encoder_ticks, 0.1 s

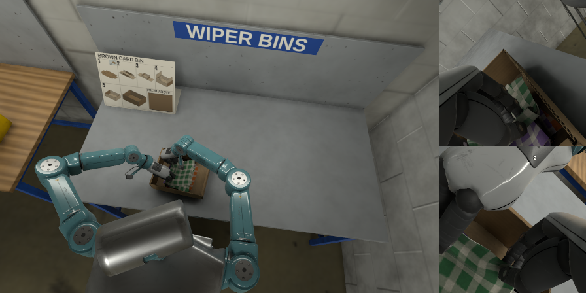R joints 87 -5 -91 62 91 -58 -23, 484 136 885, -1 -14 -99, 5 99 -14, 0, tips 16 41 122, 20 56 124, 4 55 123. L joints 92 58 -105 114 116 -40 -57, 396 140 884, 0 -14 -99, 5 99 -14, 3, tips 15 -40 123, 22 -58 125, 5 -57 125. Torso joints 282. Base. Camera 82 -134 1978, 44 5 -90, 20 -98 5
3042,1993,1012,2758,3086,1392,1786,0,16,41,122,20,56,124,4,55,123,3094,2703,851,3346,3366,1598,1404,3,15,-40,123,22,-58,125,5,-57,125,282,0,0,2048

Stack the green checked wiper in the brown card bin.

3040,1987,1012,2751,3085,1394,1784,0,17,55,117,20,46,120,4,52,122,3091,2706,852,3344,3368,1596,1398,0,17,-57,116,21,-46,120,5,-51,122,282,0,0,2048
